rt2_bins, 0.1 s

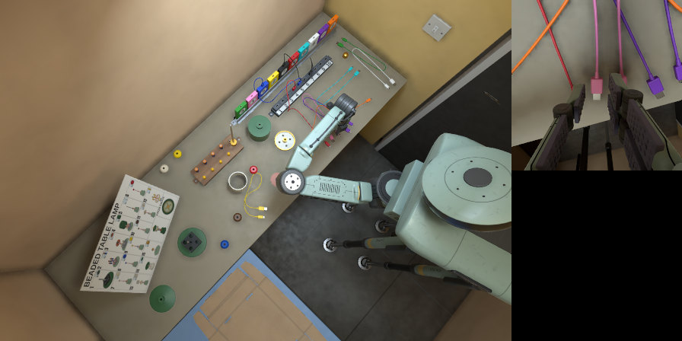R 494 -201 54, -7 4 -100, -57 -82 0, 27. Base. Camera 564 418 1440, 10 -21 -97, -87 -49 1

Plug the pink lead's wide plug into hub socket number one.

0 128 128 121 128 128 128 197 128 128 128
